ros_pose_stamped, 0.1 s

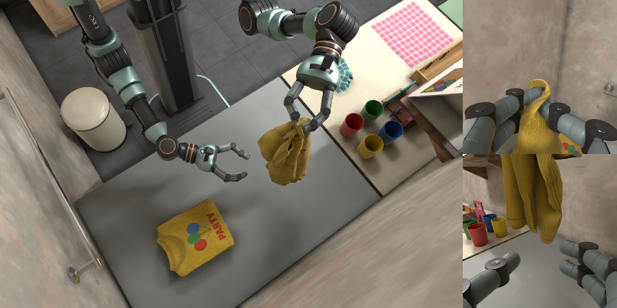R 565 -85 188, 69 70 -16, 71 -70 0, 40, tips 0 -29 145, 12 28 146, -12 28 146. L 644 -15 551, 56 -80 -20, -82 -57 0, 0, tips 0 5 143, 12 -5 146, -12 -9 146. Base. Camera 801 -300 1197, -27 19 -94, 56 83 1
right_pose: {position: {x: 0.5649, y: -0.0851, z: 0.1876}, orientation: {x: -0.704, y: -0.295, z: -0.596, w: 0.251}}
right_gripper: {position: 0.0396}
right_thumb: {thumb_x: 0.0000, thumb_y: -0.0291, thumb_z: 0.1454}
right_index: {index_x: 0.0115, index_y: 0.0276, index_z: 0.1465}
right_middle: {middle_x: -0.0115, middle_y: 0.0276, middle_z: 0.1465}
left_pose: {position: {x: 0.6445, y: -0.0148, z: 0.5510}, orientation: {x: 0.687, y: -0.360, z: 0.559, w: 0.293}}
left_gripper: {position: 0.0000}
left_thumb: {thumb_x: 0.0000, thumb_y: 0.0045, thumb_z: 0.1432}
left_index: {index_x: 0.0115, index_y: -0.0053, index_z: 0.1457}
left_middle: {middle_x: -0.0115, middle_y: -0.0091, middle_z: 0.1462}
base: {forward: 0.0000, left: 0.0000, turn_left: 0.000}

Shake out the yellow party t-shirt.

right_pose: {position: {x: 0.5771, y: -0.0734, z: 0.1868}, orientation: {x: -0.693, y: -0.295, z: -0.604, w: 0.263}}
right_gripper: {position: 0.0400}
right_thumb: {thumb_x: 0.0000, thumb_y: -0.0294, thumb_z: 0.1459}
right_index: {index_x: 0.0115, index_y: 0.0280, index_z: 0.1465}
right_middle: {middle_x: -0.0115, middle_y: 0.0280, middle_z: 0.1465}
left_pose: {position: {x: 0.6510, y: -0.0194, z: 0.5508}, orientation: {x: 0.687, y: -0.359, z: 0.560, w: 0.292}}
left_thumb: {thumb_x: 0.0000, thumb_y: -0.0028, thumb_z: 0.1399}
left_index: {index_x: 0.0115, index_y: 0.0018, index_z: 0.1425}
left_middle: {middle_x: -0.0115, middle_y: 0.0001, middle_z: 0.1421}
base: {forward: -0.0001, left: 0.0000, turn_left: 0.000}
